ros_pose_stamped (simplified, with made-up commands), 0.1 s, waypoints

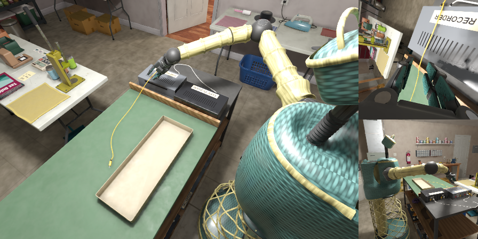R 915 -226 166, 65 11 -75, -72 -21 -66, 34. Base. Camera 191 474 919, 37 -51 -78, -80 -59 0
pose: {position: {x: 0.9155, y: -0.2265, z: 0.1660}, orientation: {x: -0.740, y: 0.573, z: -0.240, w: 0.259}}
gripper: {position: 0.0344}
base: {forward: 0.0000, left: 0.0000, turn_left: 0.000}

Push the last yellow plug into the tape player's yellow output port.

pose: {position: {x: 0.8845, y: -0.1307, z: 0.1650}, orientation: {x: -0.741, y: 0.575, z: -0.230, w: 0.260}}
base: {forward: 0.0000, left: 0.0000, turn_left: 0.001}
